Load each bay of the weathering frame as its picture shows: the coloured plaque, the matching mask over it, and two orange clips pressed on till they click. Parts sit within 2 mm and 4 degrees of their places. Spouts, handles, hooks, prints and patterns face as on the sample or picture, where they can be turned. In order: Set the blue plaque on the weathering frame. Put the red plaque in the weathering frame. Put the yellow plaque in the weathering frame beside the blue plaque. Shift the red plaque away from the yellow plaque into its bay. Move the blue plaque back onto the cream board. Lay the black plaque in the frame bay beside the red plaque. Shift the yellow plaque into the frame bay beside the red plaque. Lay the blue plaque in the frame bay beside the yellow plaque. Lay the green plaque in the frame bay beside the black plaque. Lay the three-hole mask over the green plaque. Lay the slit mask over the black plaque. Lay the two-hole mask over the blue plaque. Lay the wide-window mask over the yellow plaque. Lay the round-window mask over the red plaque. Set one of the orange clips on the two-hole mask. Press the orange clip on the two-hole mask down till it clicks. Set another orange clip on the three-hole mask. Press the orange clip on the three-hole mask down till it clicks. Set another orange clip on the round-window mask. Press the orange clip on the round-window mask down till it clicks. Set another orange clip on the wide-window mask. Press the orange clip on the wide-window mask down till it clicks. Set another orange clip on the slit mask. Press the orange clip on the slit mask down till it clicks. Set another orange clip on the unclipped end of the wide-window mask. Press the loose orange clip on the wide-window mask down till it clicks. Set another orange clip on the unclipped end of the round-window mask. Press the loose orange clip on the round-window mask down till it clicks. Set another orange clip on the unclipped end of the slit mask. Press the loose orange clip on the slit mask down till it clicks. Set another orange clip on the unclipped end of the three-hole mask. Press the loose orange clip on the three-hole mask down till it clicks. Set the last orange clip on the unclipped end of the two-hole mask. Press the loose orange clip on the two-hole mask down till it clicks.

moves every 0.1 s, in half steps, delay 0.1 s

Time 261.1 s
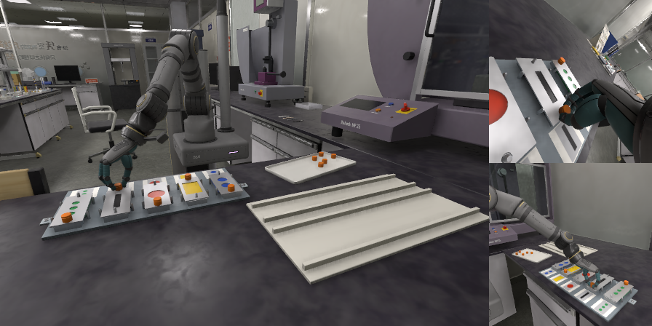C521 R419571399494600495425492434010t513528604i518553605m503549604e451483485

R500500500t500504499i500496499
Rt501500500i500499500m500499500
Rt501499500i500501500m500501500
Rt501498500i500502500m500502500
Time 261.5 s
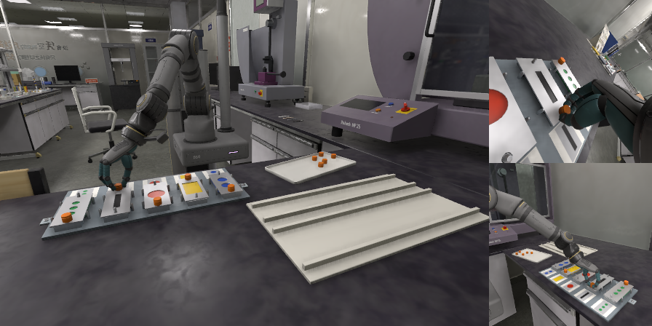C521 R419571399494600495425492434011t513528604i518553606m503549605e451483485

Rt500498500i500502500m500503500
Rt500497500i500503500m500503500
Rt500495500i500504500m500507500
Ri500503500
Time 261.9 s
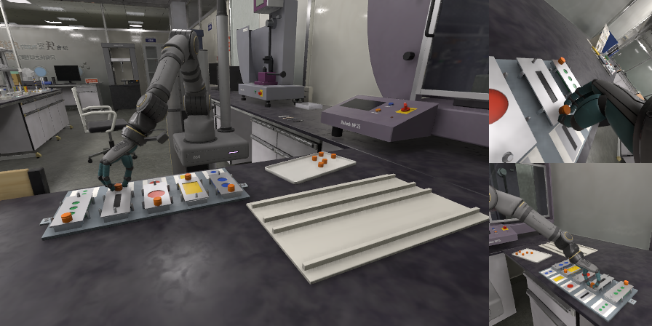C521 R420571399494600495425493434017t513525604i518556606m503552605e451483485

hold
Rt500498500
R500492498i500499500
R501476496
R511470502
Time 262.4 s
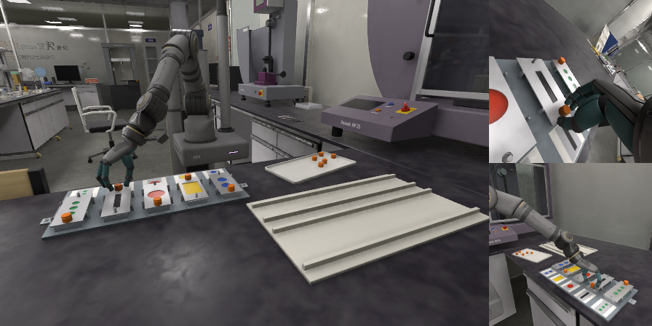C521 R420571399494600496425493434024t513521604i518559606m503558605e451483485

R524478515500500498500
R529492520
R522502515
R510508506
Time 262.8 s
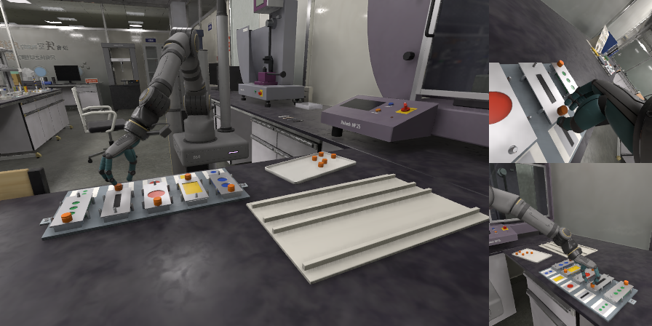C521 R422567400495600495425493434024t513521604i518558606m503558605e451481488

R502514501
R500520500
R500522500
R500524500m500501501
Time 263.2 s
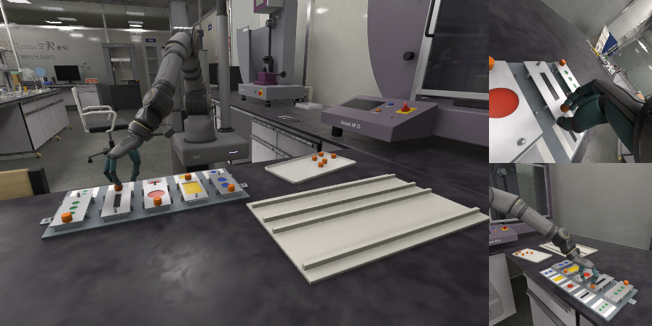C521 R423569401495600495425493434024t513521604i518558606m503558605e452480488

R500524500i500501500
R500516500
R500502500
R493494496m500502502
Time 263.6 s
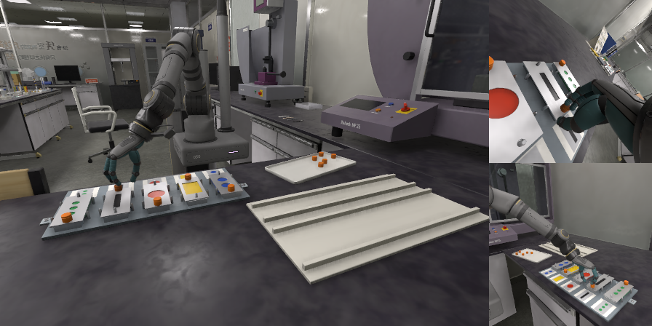C521 R423569401494600494425491434024t513521604i518557605m503557604e452481487

R478492485
R472496478i499501500
R477502483
R489510490i500499500m500500499
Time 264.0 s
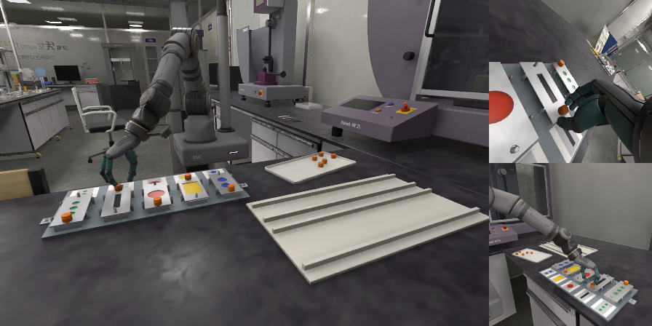C521 R421568399495600495425493434025t513521604i518558605m503559606e450481487

R495520497
R498522499i501500500
hold
hold
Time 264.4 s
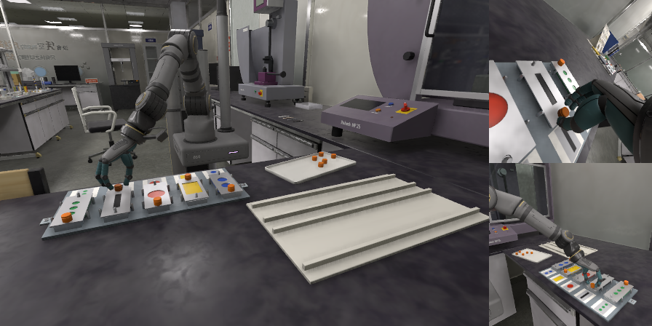C521 R420570398495600495425493434025t513521604i518558605m503559605e450483485

hold
hold
Rt500501500i500498500m500498500
Rt500504500i500495500m500495500
hold
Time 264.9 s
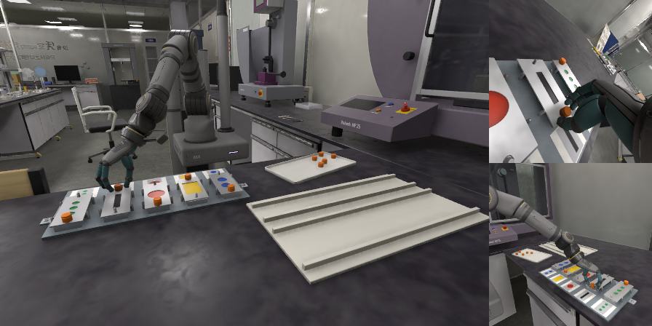C521 R420571398495600495425493434024t513521604i518558605m503558605e450483484

Ri500495500m500495500
Rt500503500i500495500m500495500
Rm500495500
Rt500503500i499500500m500497500
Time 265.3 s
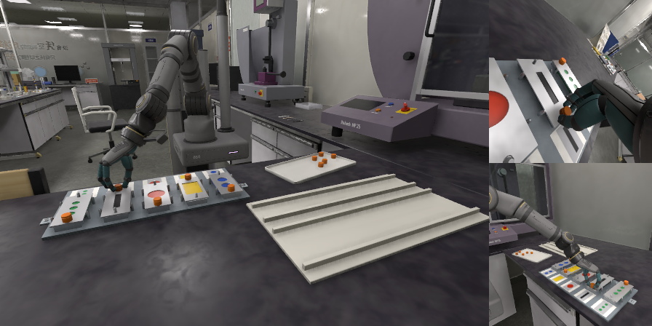C521 R420571398495600495425493434014t513525604i518552606m503552605e450483484

Rt499501501m500499500
Rt500504499i499495498m500498499
Rt501510497i500490497m500496498
hold
R500496500t501510497i500491498m501495499
R500494500t501510497m501496499
Ri499491497
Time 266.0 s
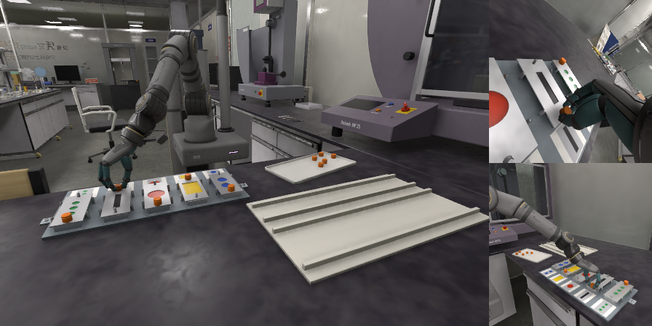C521 R420571398495600495425493434011t513527604i518551605m503550605e450483484

R502494500t501512496i499490496
Rt501513495i499489496m500495497
Rt501515495m500494497
Ri499489496
hold
Rt501511497i499491497m500496498
Rt500504499i500497499m500499499
Rt500499500i500501500m500501500
Rt500499500i500501500m500501500
Rt500498500i500502500m500502500
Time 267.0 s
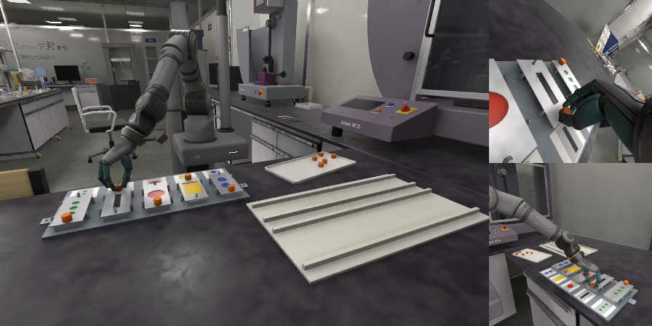C521 R420571398495600495425493434012t513526604i518551606m503551606e450483484

Rt500498500i500502500m500502500
Rt500495500i500506500m500507500
Rt500495500i500506499m500507499
hold
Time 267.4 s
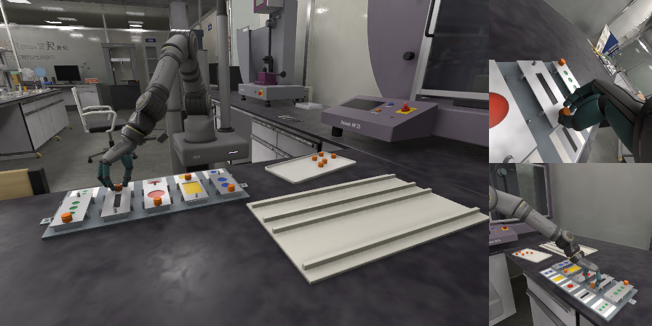C521 R420570398495600495425493434018t512524604i518555606m503554606e450483485

Ri499502500
R500496502
R509476504
R525454509500498500500
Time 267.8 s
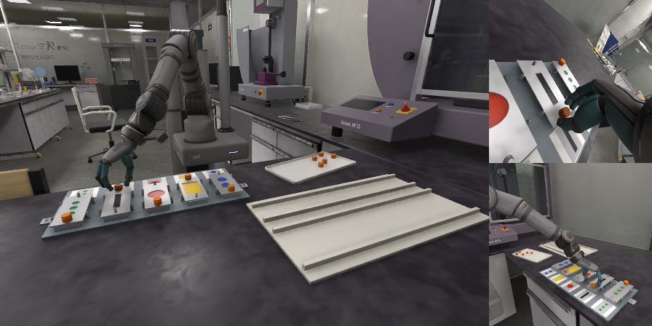C521 R420570398495600495425493434027t512520604i518559605m503559605e450483485

R558450521500492500500
R592458533500486500500
R621474543500482500500
R635486548500480500500
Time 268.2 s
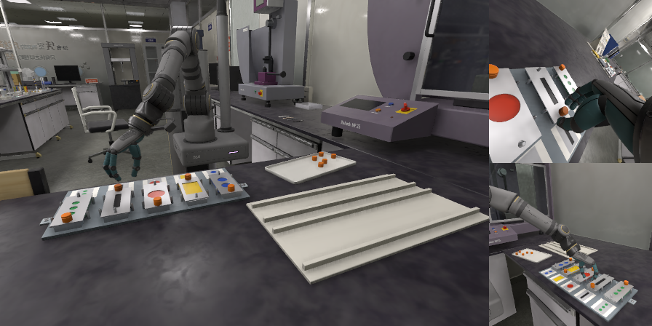C521 R427564401495600495428493431027t512520604i517559606m503560605e451479490

R640494551502480500500
R640498551502480500500
R640500551502480500500
R640500551500480500500
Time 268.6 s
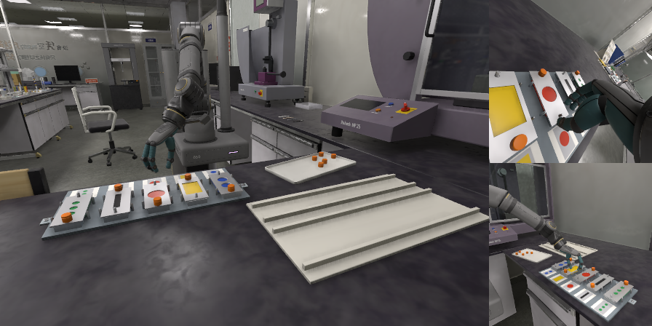C521 R449562408495600494435493424027t512520604i517559606m503560605e456475498

R640500551500480500500
R640500551500480500500
R640500551502480500500
R638500551502480500500
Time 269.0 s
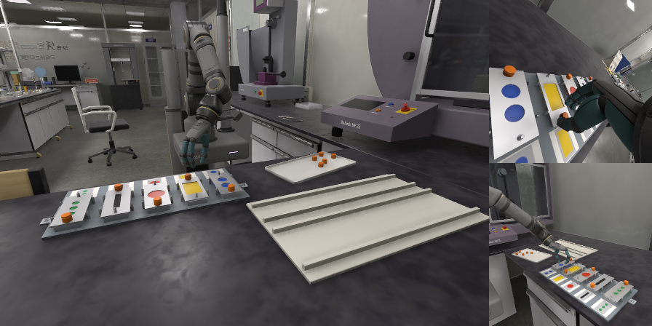C521 R471562416496600494444492417027t512520604i517559606m503560605e459474502

R639500549502480500500e534504506
R639500549500480500500
R640500551500480498500
R640500551500480498500
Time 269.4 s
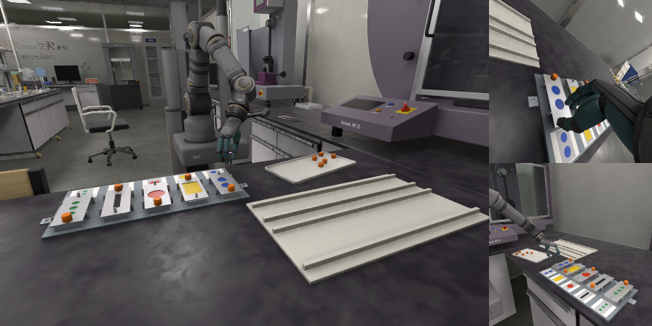C521 R493562424496600494453493412027t512520604i517559606m503560605e464474503

R640500551500480500500
R640500551502480500500
R640500551502480500500
R638500551501480498500
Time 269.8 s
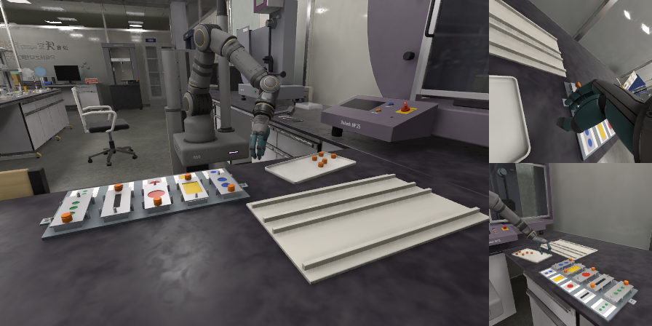C521 R515562432497600493463493407027t512520604i517559606m503560605e471476502

R639500549500480498500
R639500549500480498500
R640502551500480500500
R635504550500480500500
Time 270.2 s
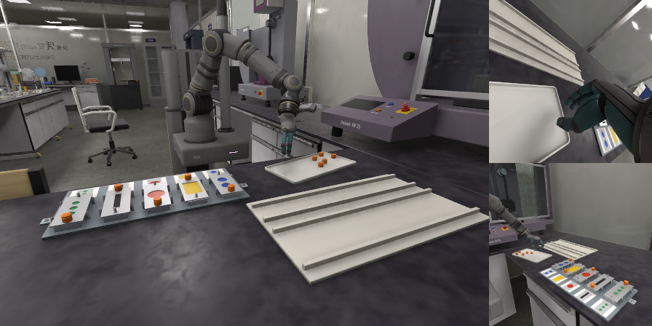C521 R537562440498600493473493404027t512520604i517559606m503560605e479481499

R622510545500482500500
R601518536500486498500
R572528526500490498500
R547536517
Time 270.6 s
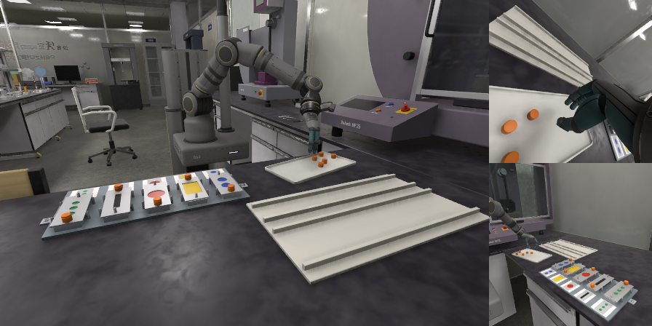C521 R557564448498600493483493402027t512520604i517559606m503560605e490489497

R525536509
R511530504
hold
hold
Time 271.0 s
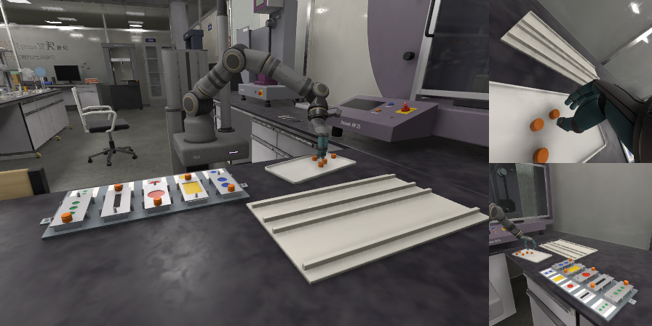C521 R564569450499600493485493401027t512520604i517559606m503560605e495494497

hold
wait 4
R496498499
hold
hold
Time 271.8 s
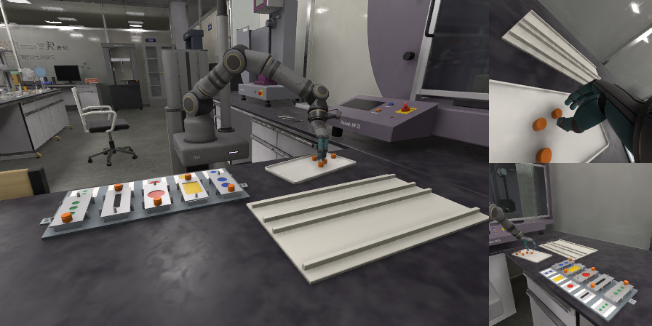C521 R564570450499600493485493401027t512520604i517559606m503560605e495494497

hold
hold
R501514496
R502528493
R502534493
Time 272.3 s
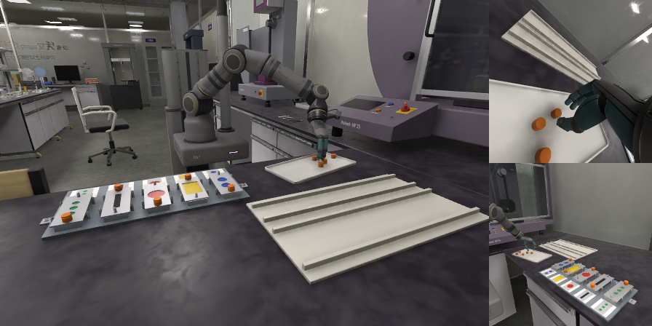C521 R563570450499600493485493401027t512520604i517559606m503560605e495494497

R501532496
hold
R498512499
hold
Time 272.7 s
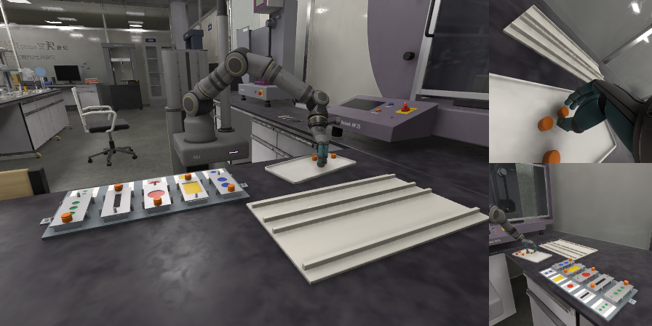C521 R564576449499600493485493401027t512520604i517559606m503560605e497497496

hold
hold
hold
Rt500505500i500494499m500495500
Rm500490500
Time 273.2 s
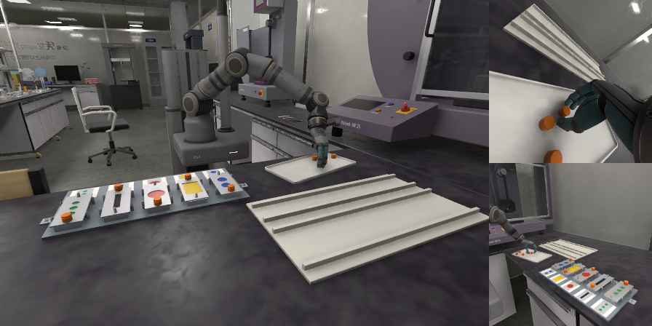C521 R564576449499600493485493401027t512520604i517559606m503559605e497497496

Rt500505500i500494500
Rt500504500i500496500m500495500
Rt500504500i500496500m500497500
Rt501500500i500499500m500501500
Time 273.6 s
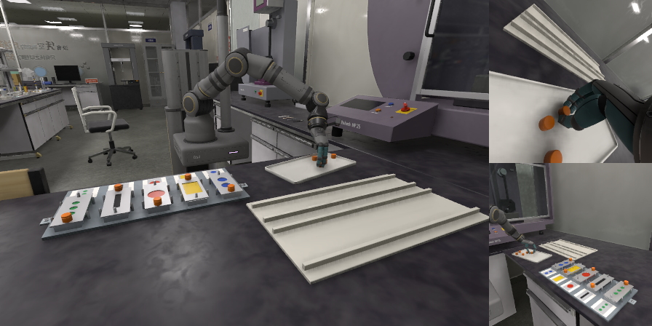C521 R564576449499600493485493401014t512525605i517553605m503550605e497497496

Rt501504499i500497499m500499500
Rt501509497i500494498m500498499
Rt501513496i500492497m500496498
hold
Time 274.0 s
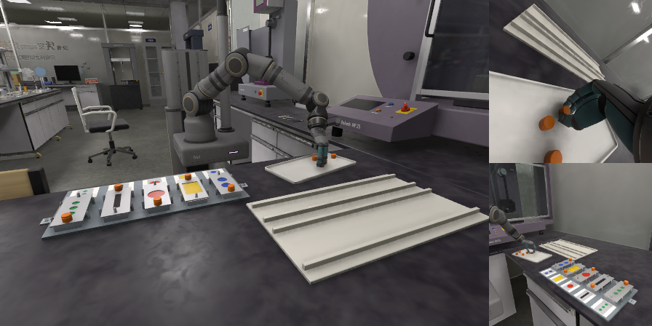C521 R564576449499600493485493401011t513527604i518552605m503549605e497497496

R498482499t501512496i499491497m501497499
R495454497
R478430485500502500500
R448420465502506500500t502509498i500492498e456452506
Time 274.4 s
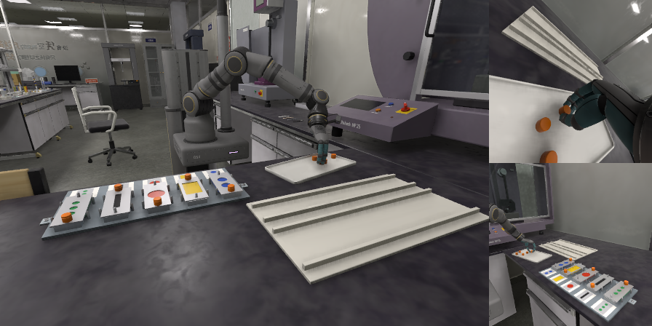C521 R564573449499600493485493401009t512528604i518552605m504548604e496496496

R417432444502510500500t501506498i500493498m500499500
R393454429500512500500
R379476422500514500500t501509497i499492497m500498499
R373490417500514500500t502510497
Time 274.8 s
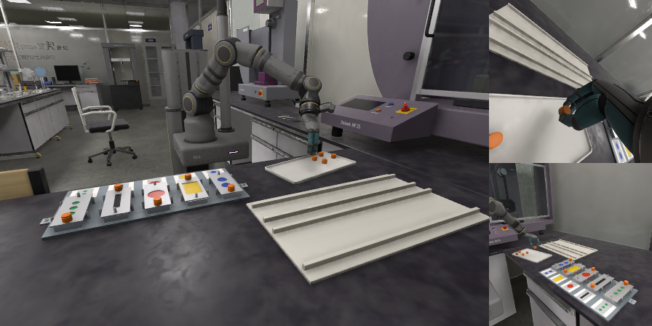C521 R551563440499600493481493402010t512527604i518551605m504548605e488488496

R371496416500514502500t502512497i499491497m500497499
R370498414500514502500
R368498414500514502500t501510498i500492498m500499500
R369498416500514500500t501508498i500493498
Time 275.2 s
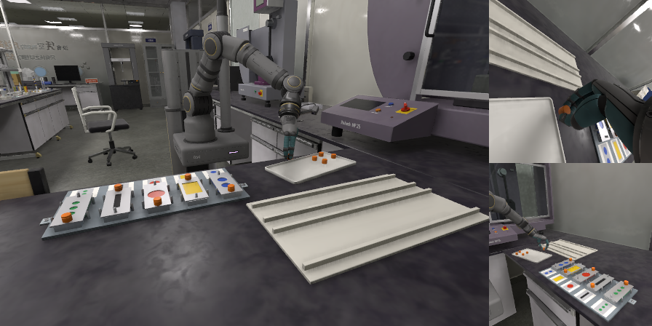C521 R531562427498600493473493404009t513528604i518551605m504547604e479483495

R371498416500514500500t501507498
R371498416500514500500
R371498416500514500500
R371498416500514500500
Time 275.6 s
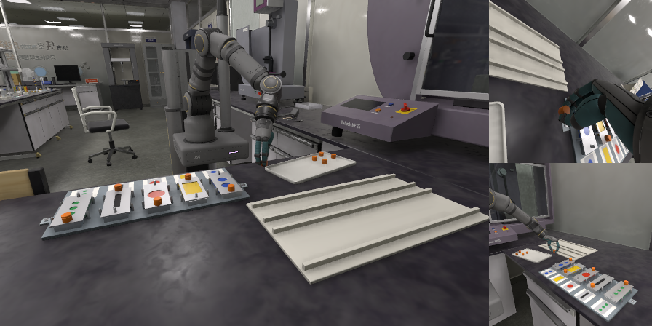C521 R511562414498600494466493406010t513527604i518551605m504548605e471481493

R371500416498514500500
R370500414498514500500
R371500416498514500500
R373502417500514500500e473518465
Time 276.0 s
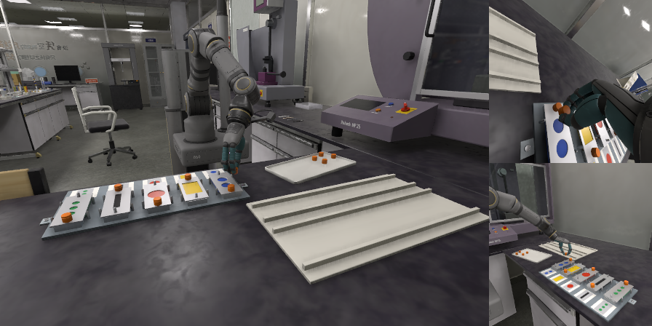C521 R491562401497600494459493409010t513527604i518551605m504548605e466481490

R388508428500512500500e480520466
R412514443500510500500
R439520461
R466522477
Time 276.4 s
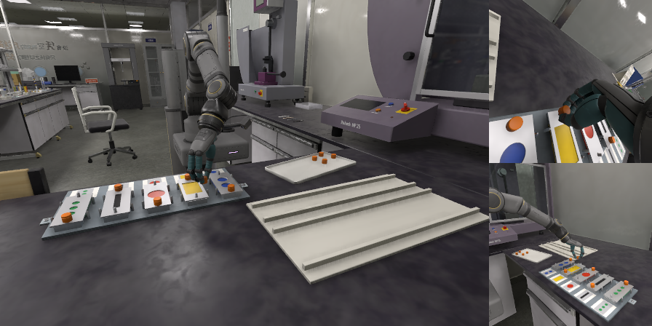C521 R474563390497600494453493412010t513527604i518551605m504548605e462484484

R486518491
hold
hold
R500502500
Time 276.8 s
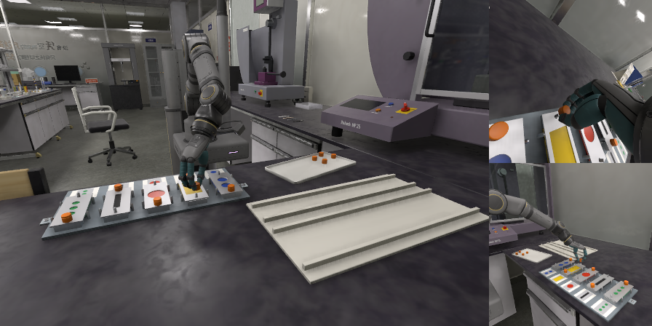C521 R471566388497600494452493412010t513527604i518551605m504548605e461486482

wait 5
R500500500
hold
Rt502508498
hold
hold
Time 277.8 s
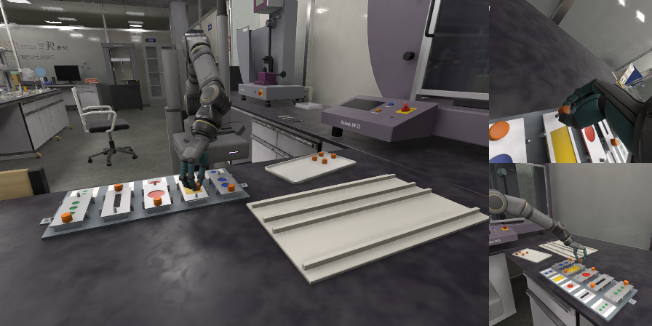C521 R471566388497600494452493412010t513527604i518551605m504548605e461486482

R498502500
R496504501
R496508501
R496510501
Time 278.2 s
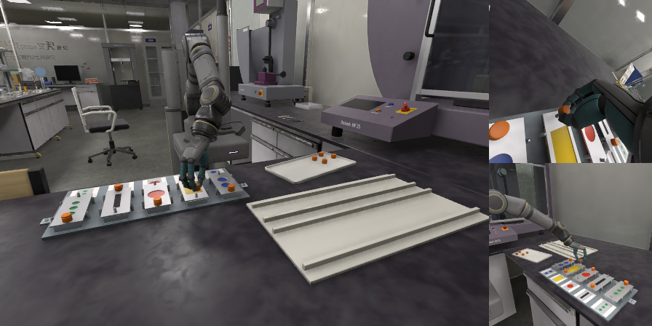C521 R471567388497600494452493412010t513527604i518551605m504548605e461486482

R498512500
R500514500
R500516500
R500518500
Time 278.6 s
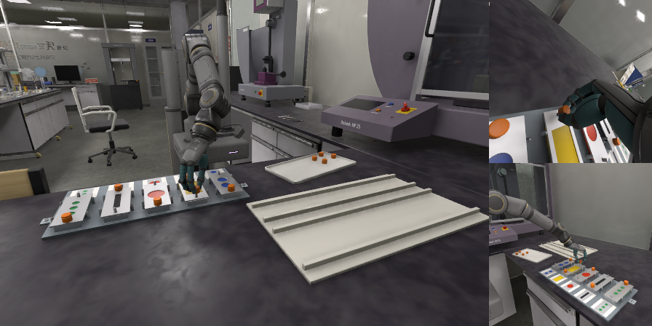C521 R471569388496600494452493412010t513527604i518551605m504548605e462486481

R500514500
hold
hold
hold
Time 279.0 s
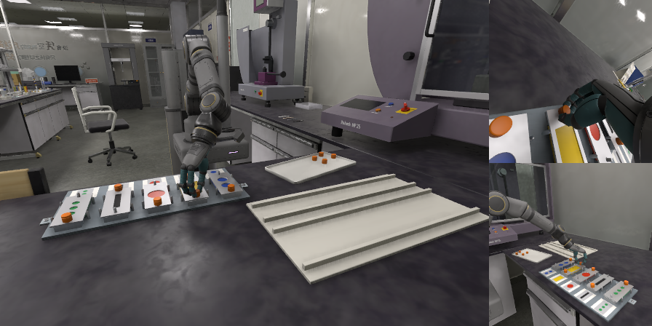C521 R471571388496600494452493412010t513527604i518551605m504548605e462487480

R500500500
hold
Rt501506498i499495498
Rt500502500i500498500m500499500
Rt500499500i500501500m500501500
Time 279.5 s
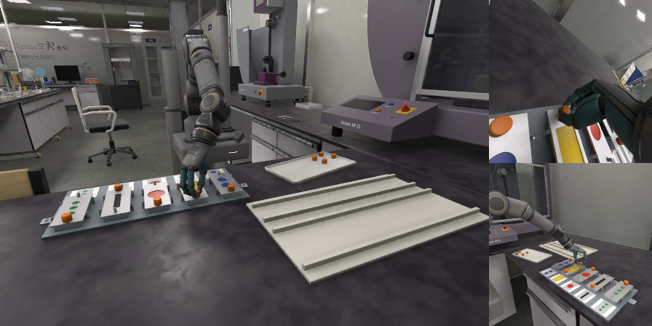C521 R471571388497600494452493412010t513527604i518552605m504548605e462487480

Rt500499500i500501500m500502500
Rt500498500i500502500m500502500
Rt500498500i500502500m500503500
Rt500494500i500506500m500508500
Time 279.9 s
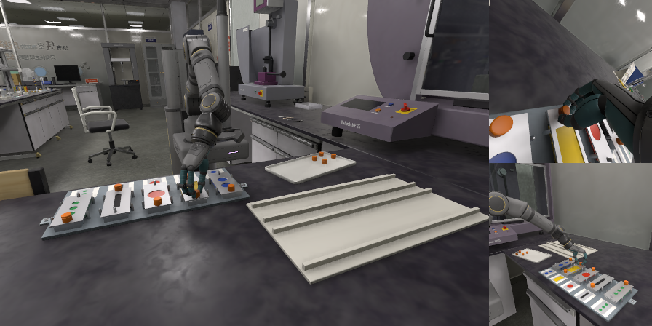C521 R471571388497600494452493412014t513525605i518554606m504550605e462487480

Rt500496500i500505500m500508500
Ri500503500
hold
R500498500
